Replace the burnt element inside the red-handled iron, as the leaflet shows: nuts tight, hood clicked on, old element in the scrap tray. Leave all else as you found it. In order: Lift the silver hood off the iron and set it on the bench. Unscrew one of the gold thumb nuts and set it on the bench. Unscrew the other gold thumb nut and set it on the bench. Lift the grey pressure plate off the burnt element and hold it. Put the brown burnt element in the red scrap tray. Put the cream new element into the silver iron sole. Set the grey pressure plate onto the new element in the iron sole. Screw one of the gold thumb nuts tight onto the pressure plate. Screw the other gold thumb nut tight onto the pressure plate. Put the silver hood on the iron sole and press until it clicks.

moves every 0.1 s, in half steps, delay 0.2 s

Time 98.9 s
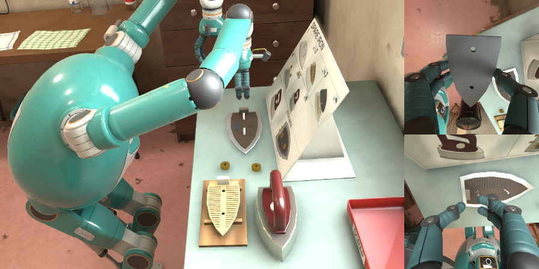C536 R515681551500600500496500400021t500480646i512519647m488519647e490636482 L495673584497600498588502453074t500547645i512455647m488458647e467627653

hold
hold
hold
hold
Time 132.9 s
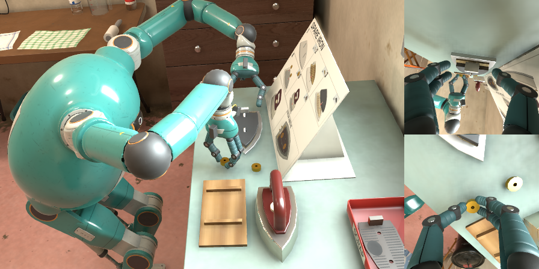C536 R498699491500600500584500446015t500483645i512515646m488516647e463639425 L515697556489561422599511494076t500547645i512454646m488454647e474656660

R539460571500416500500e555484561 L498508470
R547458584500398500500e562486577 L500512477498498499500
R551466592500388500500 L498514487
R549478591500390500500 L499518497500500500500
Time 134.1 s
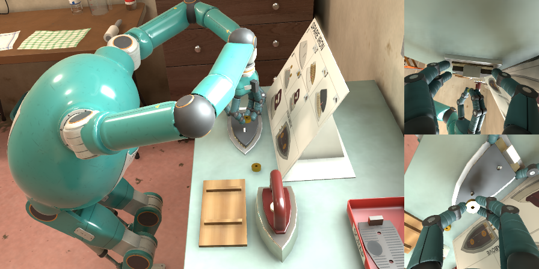C536 R515688523500600500571500571015t500483645i512515646m488516647e485639455 L514701550491560421600508494076t500546645i512453646m488454647e477658658

Li500502500
R502502501t500511496m500490496
R504502501
hold
R503500499
hold
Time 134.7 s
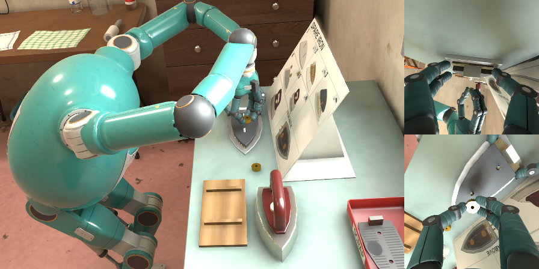C536 R515688523500600500571500570015t500483645i512515646m488516646e485639455 L514701550491560421600508494076t500547646i512454646m488454647e477658658

hold
R496514505
R491526507
R493528508
R496522505
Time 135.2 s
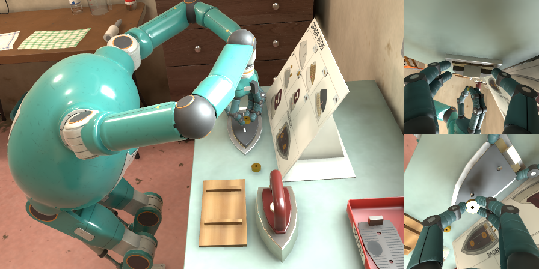C536 R515690524500600500571500570015t500483645i512515646m488516646e485639455 L514701550491560421600508494076t500547646i512454646m488454647e477658658

R499516504
R502512501
R502510501 Lt500502500
R502510501 Li500502501
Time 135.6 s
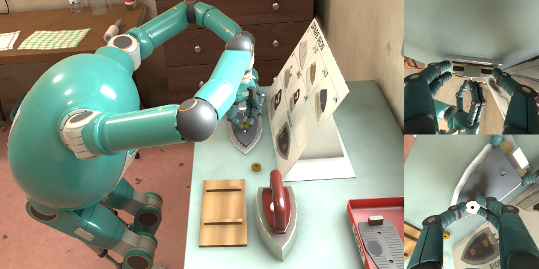C536 R513694525500600500571500570015t500483645i512515646m488516646e486641455 L514701550491560421600508494076t500547646i512454646m488454647e477658658

hold
hold
hold
R500504500
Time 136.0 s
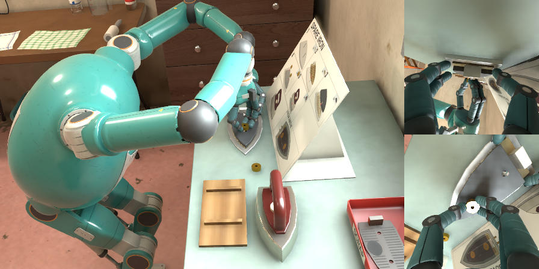C536 R513695525500600500571500570015t500483645i512515646m488516646e486642455 L514701550490560421599508494076t500547645i512454647m488454647e477658658

R501506498500508500500 Li500501500
R503506499502548501500
R504504499502592501500e494482500
R504502499500612500500
R503502499500616500500
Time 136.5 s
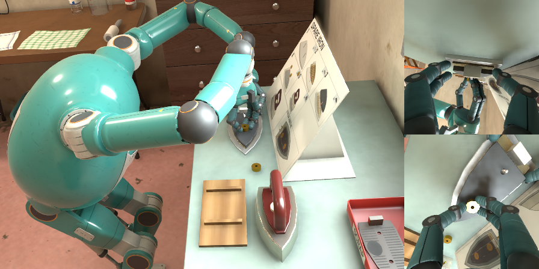C536 R513696525500600501581500559015t500483645i512515646m488516646e486642454 L514701550490560421599508494076t500547645i512454647m488454647e477658658

R503502499500616500500
R502502501500616500500e494478506
R502502501500616500500
R504500501502616501500
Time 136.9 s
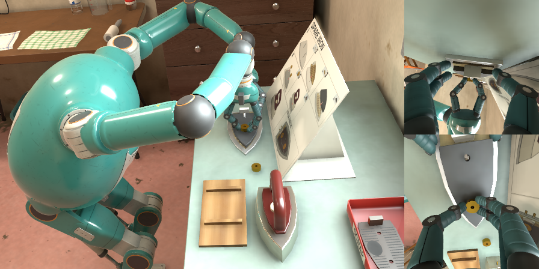C536 R514696525501600500595500468015t500483645i512514646m488516646e485637455 L514701550490560421599508494076t500548645i512454647m488454647e477658658

R504502499502616501500e494480506
R503502499500616500500
R502502501500616500500 Lt500501501i500500499
R502502501500616500500e493480508
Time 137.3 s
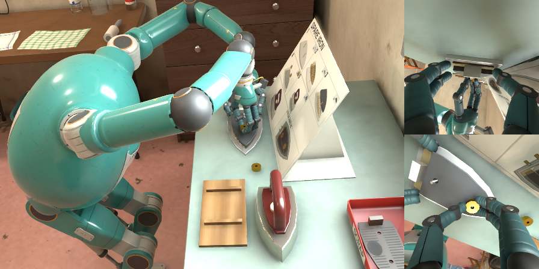C536 R514696525501600500536500407015t500483645i512514646m488516646e483632457 L514701550490560421599508494076t500548645i512454647m488454647e477658658

R502500501500616500500
R504502501500616500500e490476509
R503502499502616501500 Li500500501
R503500499502616501500
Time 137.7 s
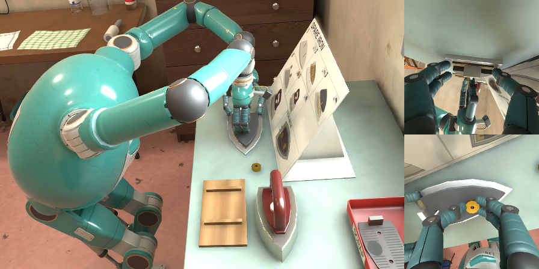C536 R514696525501600499451500413015t500483645i512514646m488516646e481628458 L514701550491560421600508494076t500547646i512454646m488454647e477658658

R503502499500616500500e490476511 Lt500501500
R502502501500616500500
R502500501500616500500
R502500501500616500500e488474515
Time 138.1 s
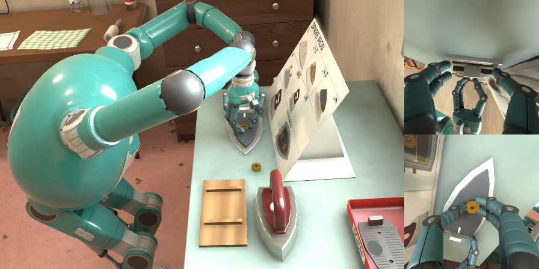C536 R514696525500600499402500481015t500483645i512514646m488516646e479623460 L514701550491560421600508494076t500547646i512454646m488454647e477658658

R502502501500616500500
R502502501500614500500
R502500501500612500500e493486508 Lt500501500
R502502501500612500500
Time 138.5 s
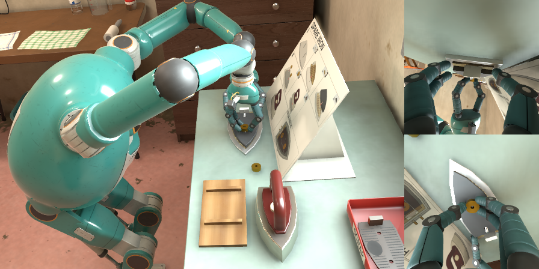C536 R514696524500600499416500554015t500483645i512514646m488516646e477619462 L514701550491560421600508494076t500547646i512454646m488454647e477658658

R500502500502612501500
R500502500500610500500t500509497i500494498m500493498
R502502501500572500500t500504499i500498499m500497499
R502500501500528500500t500499500i500501500m500501500e500500500
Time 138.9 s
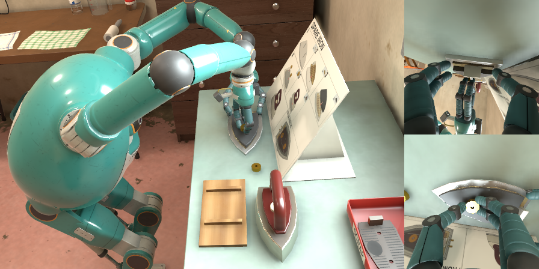C536 R514696524500600500485500599015t500483645i512514646m488516646e475615464 L514701550491560421600508494076t500547645i512454647m488454647e477658658

Rt500498500i500502500m500502500
Rt500497500i500503500m500503500
hold
hold
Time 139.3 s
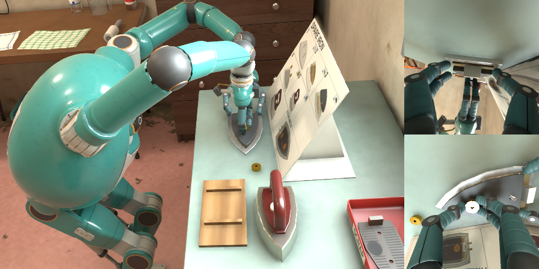C536 R514696524500600500518500598018t500481645i512516646m488517646e475614466 L514701550490560421600508494076t500547645i512454647m488454647e477658658

Ri500503500
Rm500501500
Li500499501
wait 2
R502494501500476500500e506514487
R503488499500448500500e514528477
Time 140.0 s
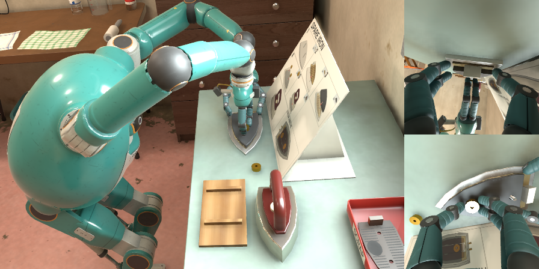C536 R514696524500600500517500598024t500479645i512520646m488520646e475614465 L514701550490560421599508494076t500547645i512454647m488454647e477658658

R503492499500422500500 Li500499500
R504498499500400500500
R504502501500390500500
R504502501500386500500 Lt500500501
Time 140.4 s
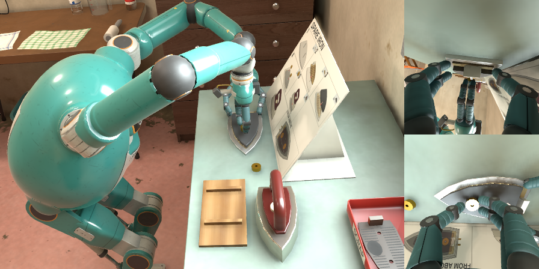C536 R514694524500600500482500598024t500479645i512520646m488520646e477618462 L514701550490560421599508494076t500547645i512454647m488454647e477658658

R502502501500386500500e511522493
R502502501498386499500
R502500501498386499500 Lt500501500
R502500501500388500500
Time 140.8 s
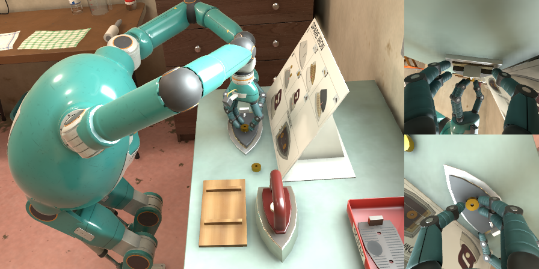C536 R514695525500600500415500552024t500479645i512520646m488520646e480624459 L515701550491560421600508494076t500547646i512454647m488454647e477658658

R502502501500388500500e508518494
R501502503499386502500
R501502503500384500500 Li500500499
R500502500500386500500
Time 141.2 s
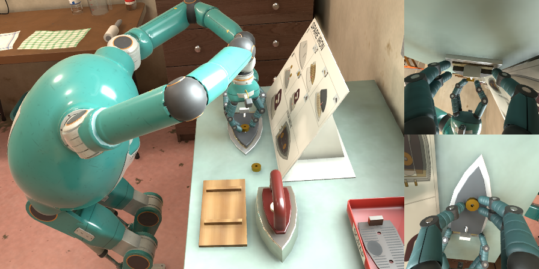C536 R514694525501600500408500460024t500479645i512520646m488520646e482630457 L515701550491560421600508494076t500547645i512454647m488454647e477658658

R500500500500388500500e506516496
R500502500500386500500
R500502500500386500500
R500502500498386499500e506516496 Li500500501
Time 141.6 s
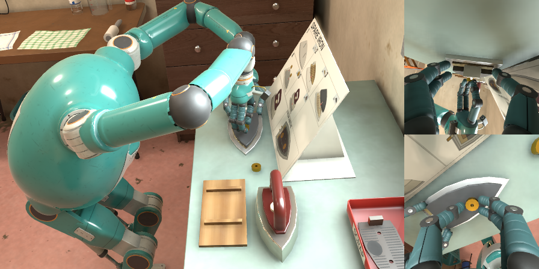C536 R514695525500600500470500405024t500479645i512520646m488520646e484634456 L514701550491560421600508495076t500547645i512454646m488454647e477658658

R500500500500386500500
R500500500500388500500
R503502499500386500500e505516498
R503502499499386502500e502504501
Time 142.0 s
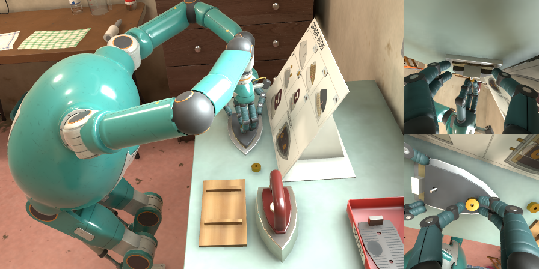C536 R514695525501600500552500415024t500479645i512520646m488520646e485639455 L514701550491560421600508494076t500547645i512454646m488454647e477658658

R501500498500386500500
R501502498500386500500
R503504499498386499500e504514499
R503504499498386499500
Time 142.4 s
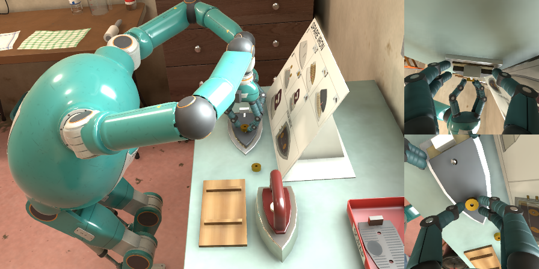C536 R514695525500600501599500483024t500479645i512520646m488520646e486641454 L514701550491560421600508494076t500547645i512454647m488454647e477658658

R502506501500386500500
R503508499499396502500t500504500i500496500m500497500
R503508499499436502500t500505500i500495500m500496500
R502504501500482500500t500505500
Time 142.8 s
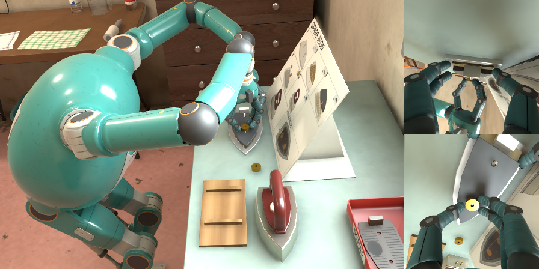C536 R514695525500600501578500563024t500479645i512520646m488520646e487645454 L514701550491560421600508494076t500547645i512454647m488454647e477658658

R502502501500504500500t500499500i500499500m500499500
R502502501500514500500t500505498i500497499m500497499e497490501
R502502501500552500500t500511495i500493497m500493497
R500502500500594500500t500515494i500490496m500490496
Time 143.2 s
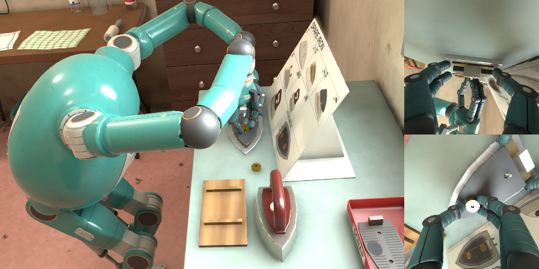C536 R514696525500600500568500574019t500481646i512517647m488518647e487645455 L514701550491560421600508494076t500547645i512454647m488454647e477658658

R501500503500614500500m500491497e494480500
R501500503500616500500
R502500501500616500500
R502500501500618500500i500491497 Lt500500501
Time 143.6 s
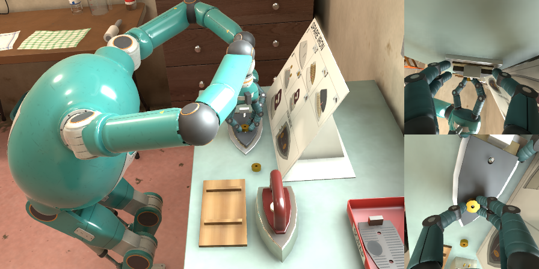C536 R514696525500600500597500525015t500484645i512516646m488516645e486643455 L514701550491560421600508494076t500547645i512454647m488454647e477658658

R504500501500618500500e493480502
R504500501501616498500
R504500501501616498500
R504500501500616500500e492478504
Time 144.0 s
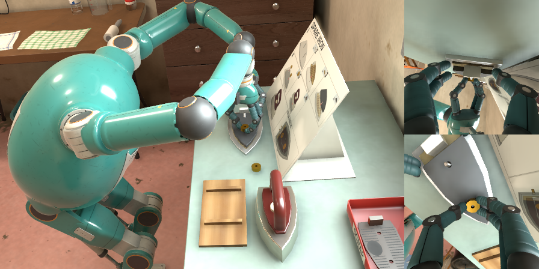C536 R514696525500600500574500433015t500483645i512516646m488516646e485638455 L515701550491560421600508495076t500547646i512454647m488454647e477658658

R504500499502616501500
R503500499500616500500
R503500499500616500500e494480506
R503500499500616500500
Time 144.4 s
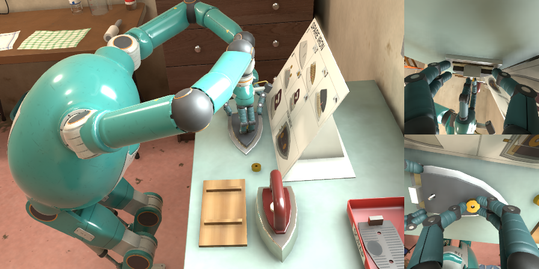C536 R514696525501600500497500400015t500483645i512516646m488516646e484634456 L515701550491560421600508495076t500547646i512454647m488454647e477658658

R503500499500616500500e491476507
R503500499500618500500 Lt500500499
R501500498500616500500
R501500498500616500500e489476507
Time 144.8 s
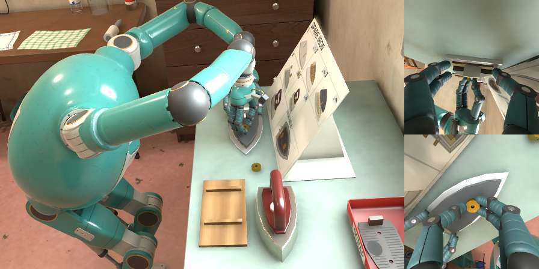C536 R514696525500600499421500438015t500483645i512516646m488516646e482629458 L515701550491560421600508495076t500547646i512454647m488454647e477658658

R501500498500616500500
R501500498500616500500
R500500500502616501500e489476509 Lt500500501
R500500500502616501500
